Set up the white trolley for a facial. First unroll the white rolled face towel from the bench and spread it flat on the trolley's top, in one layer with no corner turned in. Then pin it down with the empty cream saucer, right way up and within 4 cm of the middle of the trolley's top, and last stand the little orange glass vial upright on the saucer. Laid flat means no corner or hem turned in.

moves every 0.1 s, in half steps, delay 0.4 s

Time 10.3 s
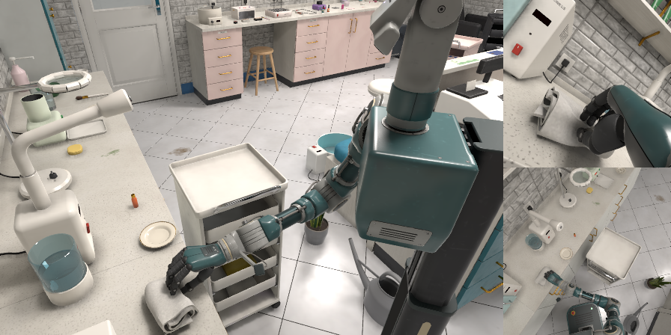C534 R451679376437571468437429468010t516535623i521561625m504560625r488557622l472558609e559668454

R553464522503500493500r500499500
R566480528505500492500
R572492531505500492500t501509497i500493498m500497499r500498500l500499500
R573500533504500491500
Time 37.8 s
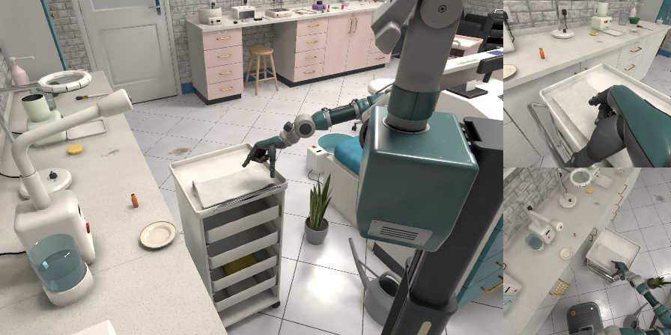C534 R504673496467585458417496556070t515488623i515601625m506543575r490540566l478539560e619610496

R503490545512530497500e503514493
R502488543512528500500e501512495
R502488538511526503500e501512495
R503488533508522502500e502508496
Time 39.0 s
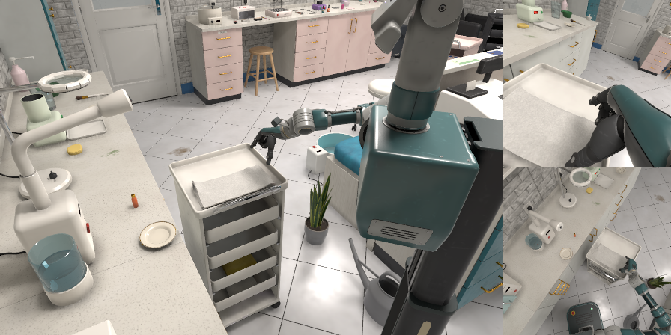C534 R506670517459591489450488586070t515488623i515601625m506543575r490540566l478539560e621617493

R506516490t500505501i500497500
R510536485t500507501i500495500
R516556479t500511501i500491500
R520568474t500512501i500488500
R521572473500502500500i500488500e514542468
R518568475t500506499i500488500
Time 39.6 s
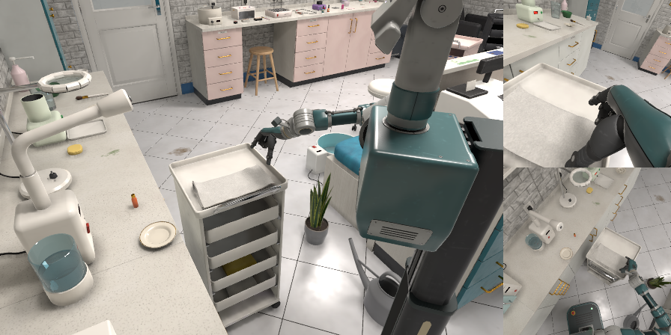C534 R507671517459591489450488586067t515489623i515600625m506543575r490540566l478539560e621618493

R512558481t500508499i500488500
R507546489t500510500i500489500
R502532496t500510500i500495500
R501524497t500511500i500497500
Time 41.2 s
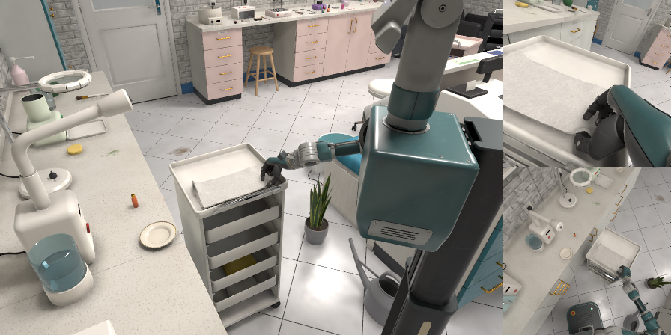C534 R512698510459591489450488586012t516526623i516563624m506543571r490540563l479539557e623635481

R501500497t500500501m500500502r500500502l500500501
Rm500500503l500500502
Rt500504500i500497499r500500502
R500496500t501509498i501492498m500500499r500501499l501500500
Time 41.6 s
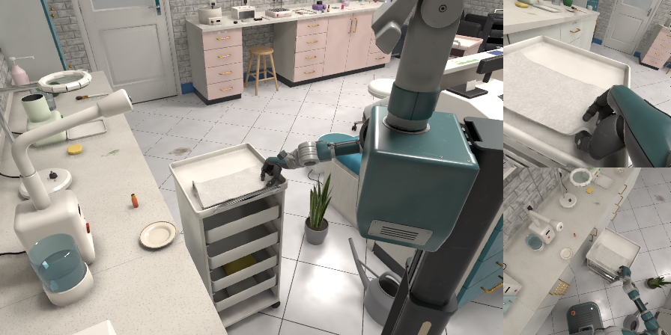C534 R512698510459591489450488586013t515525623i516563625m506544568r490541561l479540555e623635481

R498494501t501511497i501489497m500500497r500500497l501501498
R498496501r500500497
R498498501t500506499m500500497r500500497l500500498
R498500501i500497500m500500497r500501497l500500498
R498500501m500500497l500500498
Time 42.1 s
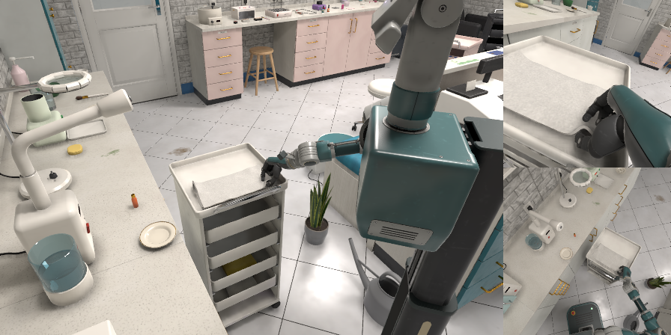C534 R512698510459591489450488586006t516530623i516559624m506543570r490541562l479540556e623635482

R498500501t500503499i501496499m500500497r500501498l500501498
R498500501t500505499i501495499m500501498r499501498l500501498
R498500501
Rm500501499r499501499
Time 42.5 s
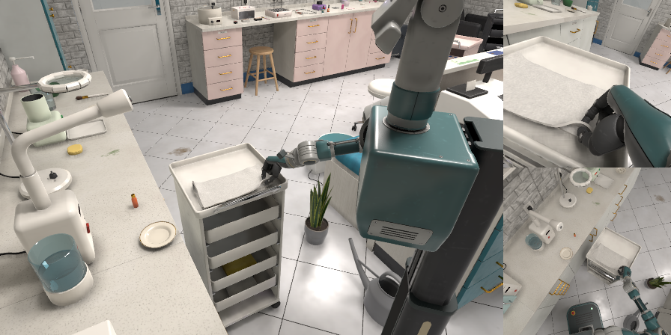C534 R512697511459591489450488586000t516536622i517554623m507543566r490541559l479540554e623635482

R500498500t499506499i500495498
R501496497
R501494497t499507498i501494498
R501494497
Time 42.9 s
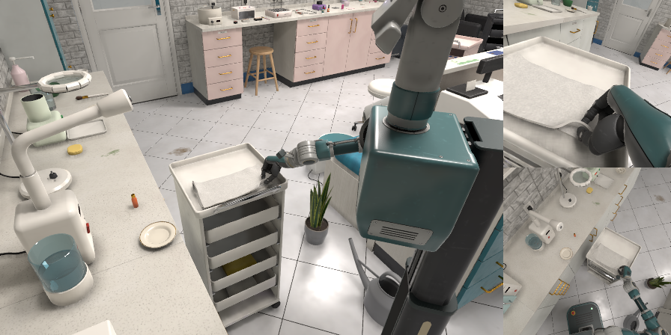C534 R511697512459591489450488586000t517536623i517552624m507544563r490542556l478542551e622635482

R499492498
R499488498i501493498
R498476501
R498468504t500507498e500472519
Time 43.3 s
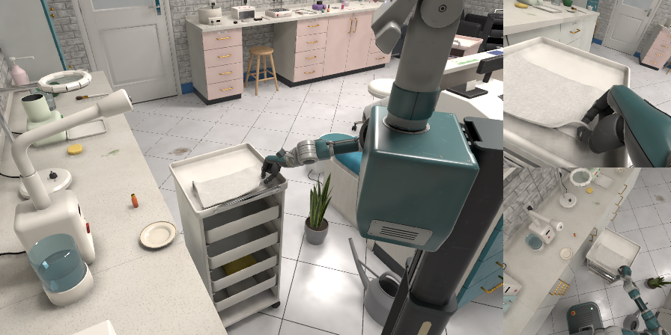C534 R511697512459591489450488586000t517537623i517553624m507545563r490543556l478542551e622634482

R496464505t500508498e499468522
R496466505
R496468505i501493497
R497474502
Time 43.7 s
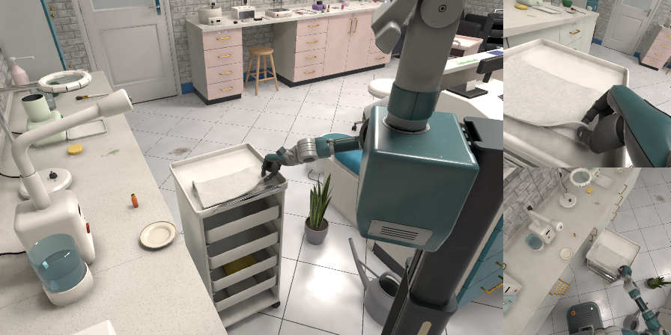C534 R511694512459591489451488586000t516537623i517552624m507545563r490543556l478542551e623633483

Rt500508497
R499496498
hold
Ri501492497
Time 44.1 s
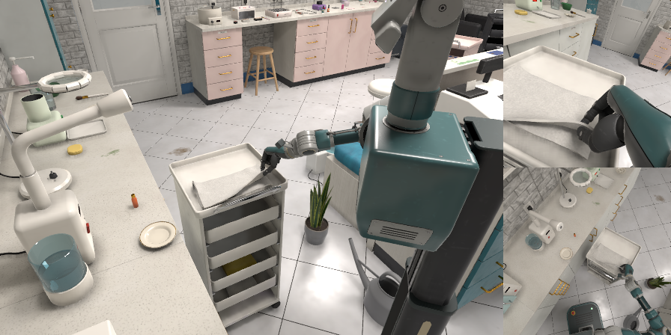C534 R510687514459591489451488586000t516537623i517552624m507545563r490543556l478542551e622628487

hold
R499492505500504500500
R492478518498510501500
R483462534495518503500
R477450547493524504500
R472446559493528504500e465490528
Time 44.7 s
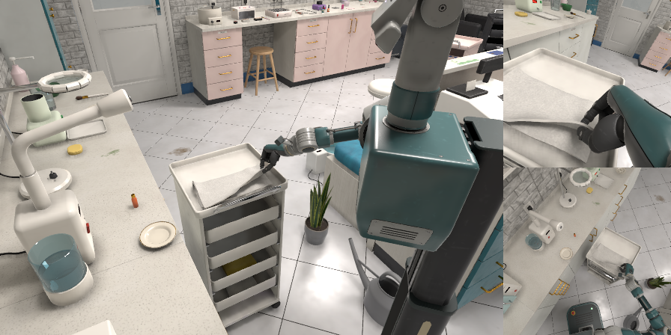C534 R510686514459591489451488586000t516537623i517552624m507545563r490543556l478542551e622627488

R469452570495530503500e456488531
R468466575494530501500
R467480578496528500500
R466494580496524500500
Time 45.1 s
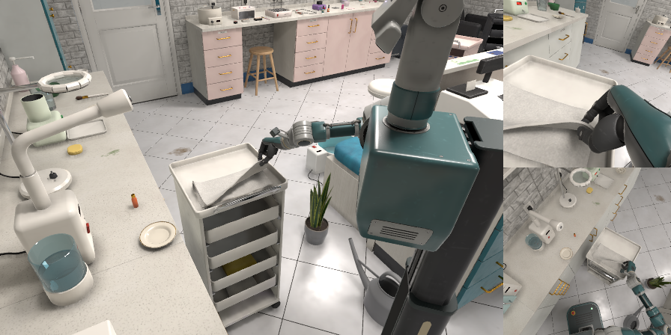C534 R506678522456589492463490592000t517537623i517551624m507545563r490543556l478542551e617626491

R466508580496524500500
R468520579497524499500
R470534574497524499500
R470544567497522499500
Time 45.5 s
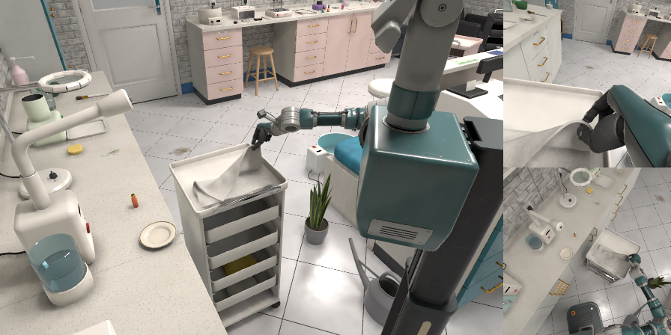C534 R500672536454589497481494598000t517537623i517551624m507545563r490543556l478542551e609625496

R472550559497520499500
R476550549499518498500
R479548536499516498500
R484544524500512500500
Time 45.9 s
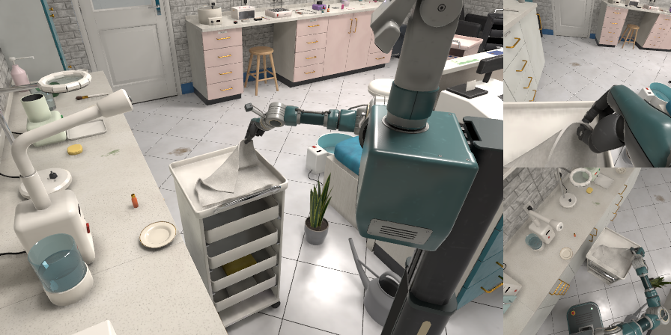C534 R493678555454589502499498600000t517537623i517551624m507545563r490543556l478542551e591633497

R488538514500510500500
R492526510500508500500
hold
hold
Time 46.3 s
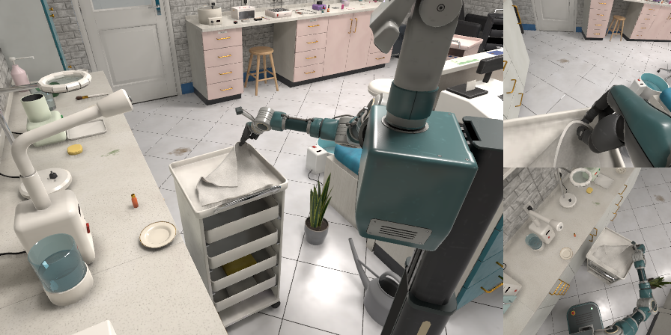C534 R488688564455589505511500599000t517537623i517551624m507545563r490543556l478542551e578639494

R502498496
hold
hold
hold
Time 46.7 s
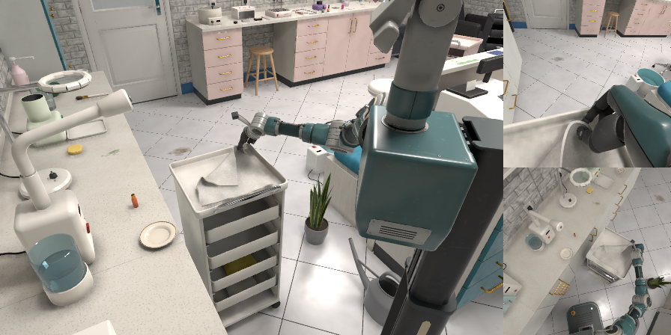C534 R486693566456589506515500599000t517537623i517551624m507545563r490543556l478542551e574641493

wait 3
Rt499507498i501494498
Rt499502500i500501500m500499503r500500502l500500501
Rt498494501i499511501m500499507r500498507l500499503
Rt498491501i498515501r500498509l501498505
Rt498490501i498514501m500500505l501499504
Rt499494500i499507500r500500504
Rt500498500i500502500m499500502l500500502
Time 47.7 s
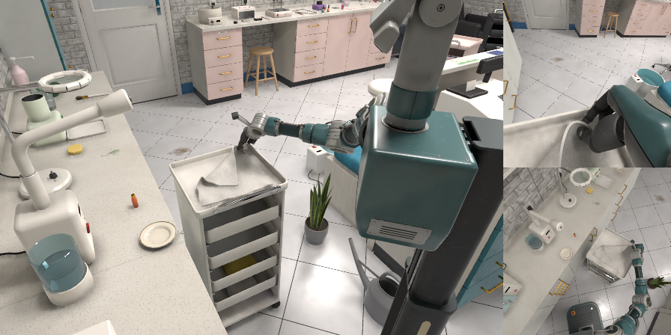C534 R486693566456589507515500599000t517536624i517553624m507544564r490542557l478542552e574641493

Rm499500502
R501490497t500499500i500501500m500500502l500500502
R501472497m500500502
R501456490501498502500t500497500i500503500m500500502
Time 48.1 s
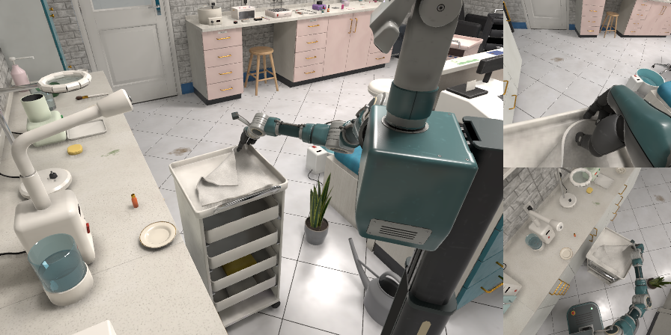C534 R486693566456589507515500599013t515527624i515567625m507544571r490541565l479540556e574641493

R501450474501494502500l500499501e524484513
R495456449504490502500t500497500i500503500e532488511
R488470421504484502500l501499501
R484488398505480504500t500498500
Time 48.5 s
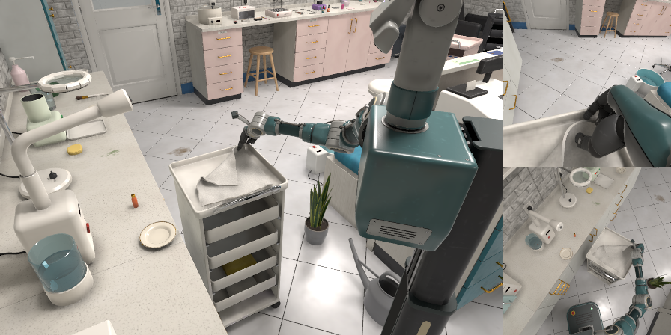C534 R486689566456589507515500599014t515526624i515567625m506544573r490541566l478540558e575640493

R483494389506478506500
R483496389508478505500t500498500i499502500
R481496390506478506500e526510489
R483496394506478506500t500498500
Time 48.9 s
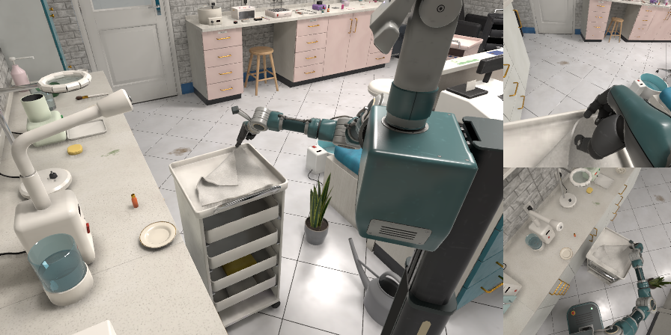C534 R484682555453588505507498600018t515523624i515570625m506544574r490541566l478539559e583639494

R486496402505480504500i500501500
R487496415505482504500
R490498436504486502500
R494498459501490502500
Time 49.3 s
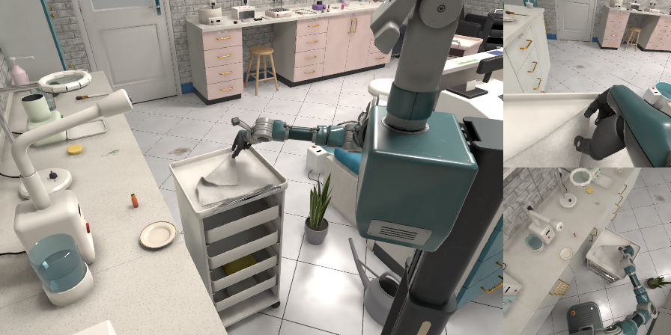C534 R480681533449586502492493599021t515522624i515572625m506544574r490541566l479539560e589642491

R498498480500496500500
hold
R501498497
hold
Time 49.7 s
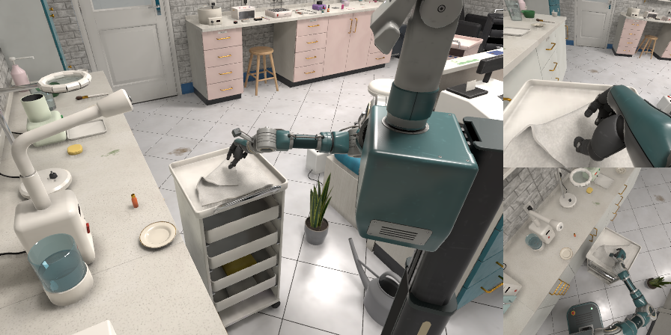C534 R477681518448585500482489598022t515521624i515573625m506544574r490541566l479539560e590645489

hold
R506516490
R510534482
R513548476e513516483
R512550477501500502500e513516483
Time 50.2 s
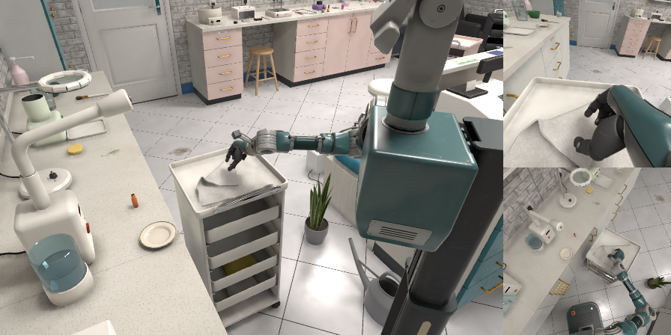C534 R477681516448585499480489597022t515521624i515573625m506544574r490541566l479539560e590645489

R510546482
R506536490
R502524496
R501520497
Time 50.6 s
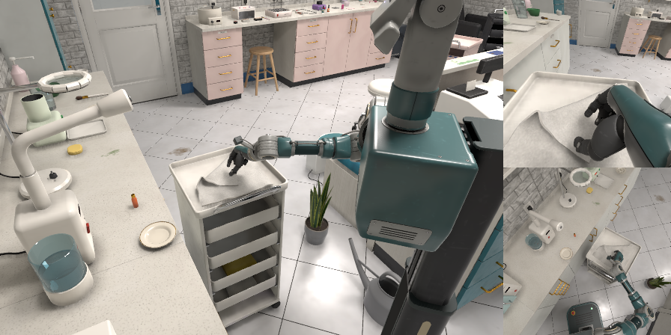C534 R478688513448585499480489597022t515521624i515573625m506544574r490541566l479539560e593648485

R501518497
R501518497
R501510497
hold
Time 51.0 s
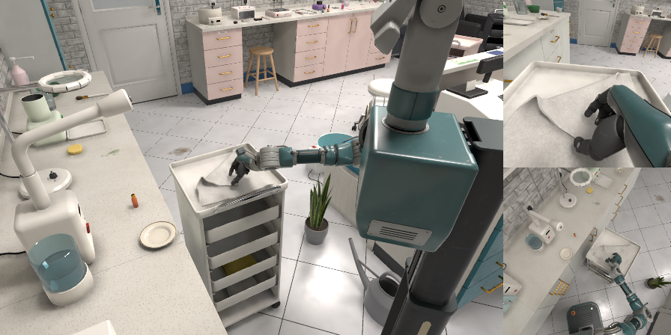C534 R479695511447585499480489597022t515521624i515573625m506544574r490541566l479539560e593651483

hold
R500502500t500501500
R499504503t500506499i500495499m500500499r500500499l500500499
R499502503t501510498i501491498m500500497r500500497l500500497
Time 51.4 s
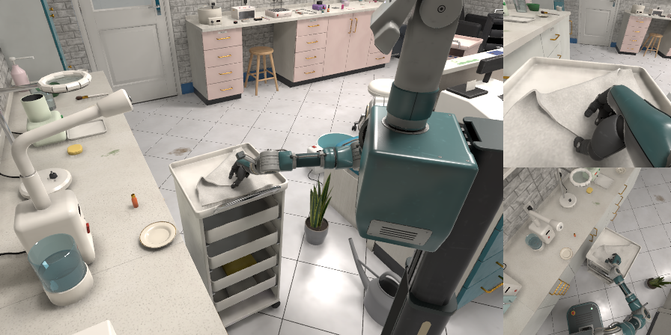C534 R479698511447585499480489597022t515521624i515573625m506544574r490541566l479539560e593652482

R499500503t500512498i501490498l501500497
R499500503i501492499m500500497r500500497
R499498503t500507499i501494499m500500497r500500497l501501497
R502498503t500506499i501495499m500500497
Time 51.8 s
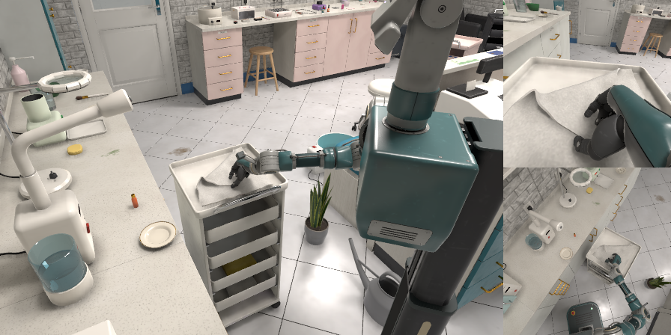C534 R479698512447585498480489597016t516525624i515569624m506544573r490541565l479539559e592652482

R502498503t500506499i500495499m500500497r500500497
R499498503i500496500m500500497r500501497l500500498
R499496503t500504499i500496500m500500497l500500498
R499498503t500504499m500500497r500501497l500500498
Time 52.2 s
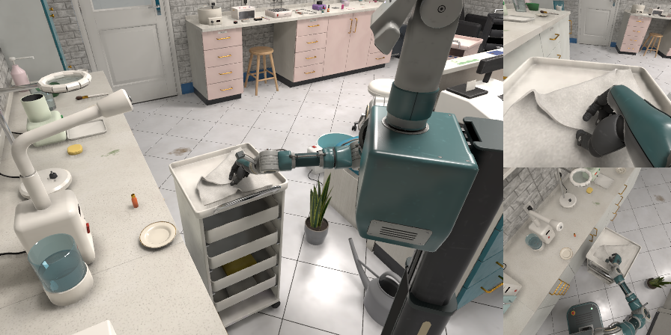C534 R479698513447585499480489597004t516533622i517561623m506544569r490540561l479540555e592652482

R501498502t500505499i500496499l500501498
R501498502i500496499m500501498r500501498
R501498502
R501496502t499504499i500496499r500501499l500501499
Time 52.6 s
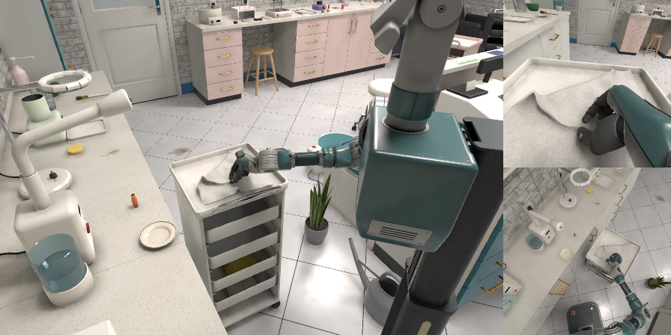C534 R479698514447585499480489597000t516536622i517558623m506543566r490541559l479540553e592651482

R500494500m500501499r500501499
Rt500505499
R501494497t500504499i501497499
R501492497i500496499
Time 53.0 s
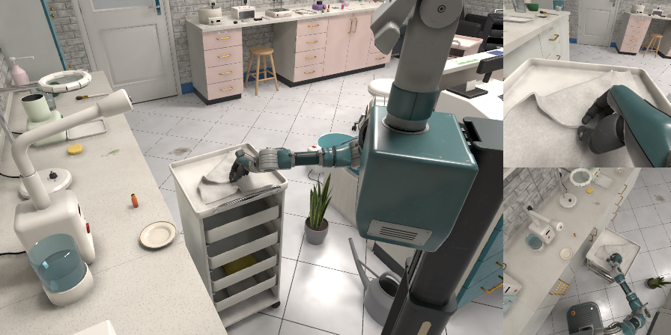C534 R479698515447585499480489597000t516538622i516556623m506544563r490542557l478541551e592651483

R502490499t500504499
R501482502
R500472504i501496499
R499466505t500505499i501495499e500480519
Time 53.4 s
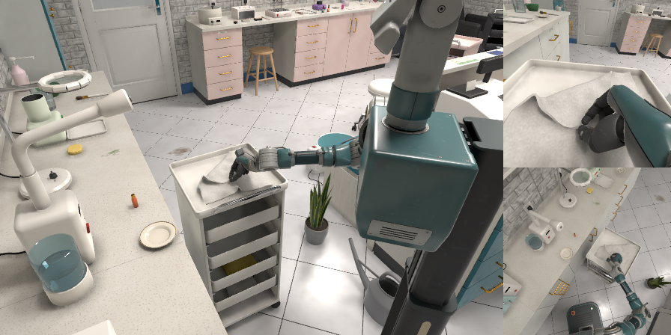C534 R479697515447585499480489597000t516539622i517556623m506545562r490543556l478542551e592651483

R499468505
R499470505
R499474503t500506498i501494498
R500484500
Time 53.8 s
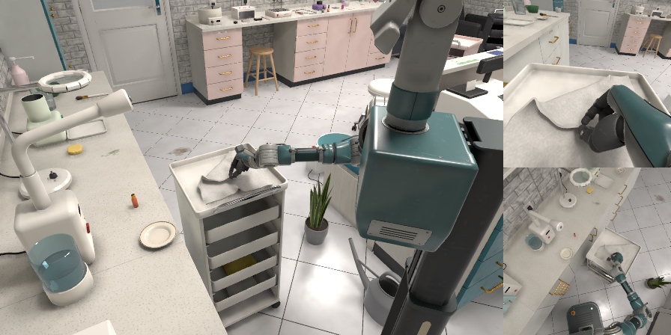C534 R478692516447585499480489597000t516540622i517555623m506545562r490543556l478542550e592649485

R502494499
hold
hold
Rt499496502i498504502m500498512r500497510l501497509
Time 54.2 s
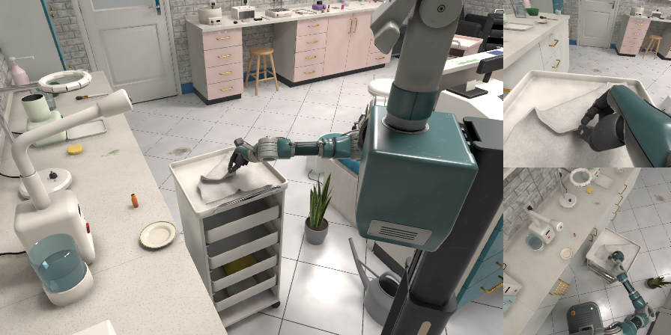C534 R478688517447585499480489597000t516540623i517555624m506545562r490543556l478542550e592647487

Rt499498502i499502502
hold
Rt500502501i500497501
Rt500503500i500496500
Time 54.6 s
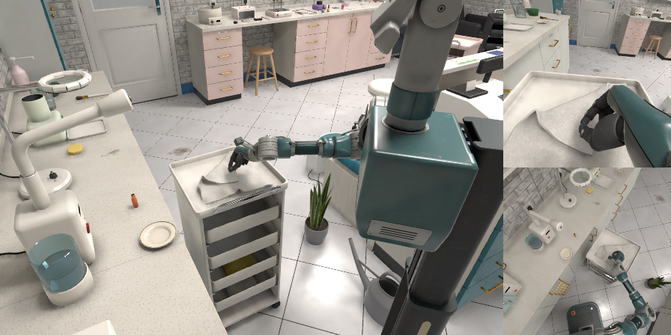C534 R478688517447585499480489597000t516541622i517554624m507544564r490542558l478541552e592646487

R502500496t500496500i500501500
R508512493497496499500t500489500i499509499
R513526490495492499500t500496500i499505500
R514530492495494499500t500496500i499505500
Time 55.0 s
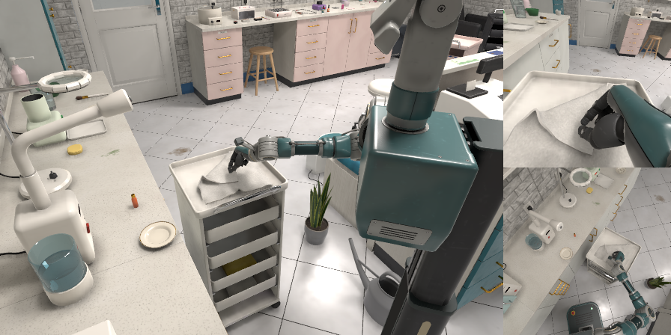C534 R478688517447585499480489597000t515541624i516554626m506543574r490540566l479539559e592646487

R508528493496496500500t500494500i499507500
R503524493t500487500i499512500
R501522497t500487500i499512500
R501520497i500508500
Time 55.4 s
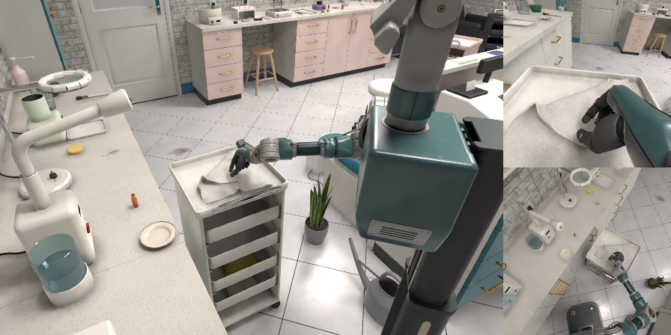C534 R480692516448585494476492597002t515534624i516560626m506543574r490540566l479539559e594646487

R501520497
R501512497t500499500
R502504499
hold
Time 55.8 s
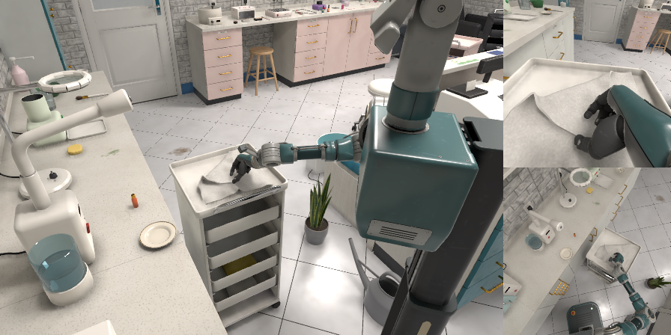C534 R480697516448585493475493597020t515522624i515571625m507543574r490540566l479539559e594647486

hold
R501504497497500499500
R502504499495500499500t499502500i499498500
R500504500t500504500i500497500
R499504503t500508499i501492499m500500498r500501498l500501498
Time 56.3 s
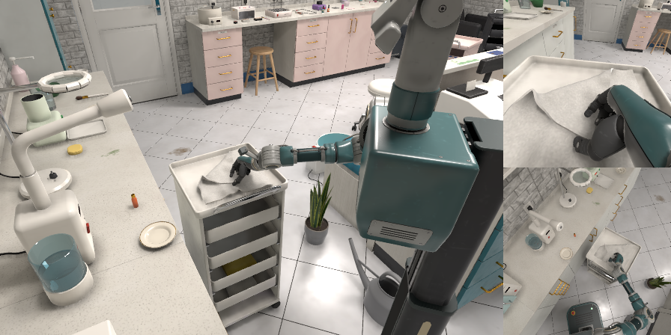C534 R480698515448585493475493597022t516521624i515573625m507543574r490540566l479539559e594648485

Rt500512498i501489498m500500497r500500497l501500497
R501502502t500511498i501489498m500500497
R501502502t500509498i501491498m500500497r500500497l501500497
R501502502t500508498i501492498m500500497r500500497
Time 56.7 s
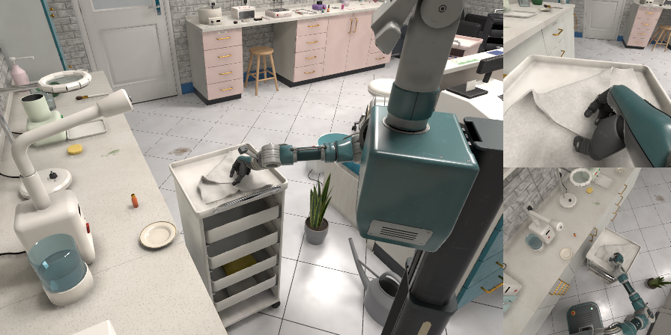C534 R480699516448585491475495597020t516522624i515572625m507543574r490540566l479539559e593648485

R501502502t500506499i500493499m500500497l500500498
R500500500i500495499m500500497r500500497l500500498
R501500502t500503499i500496499m500500497l500500498
R501500502t500504499i500495499m500500497r500501497l500501498
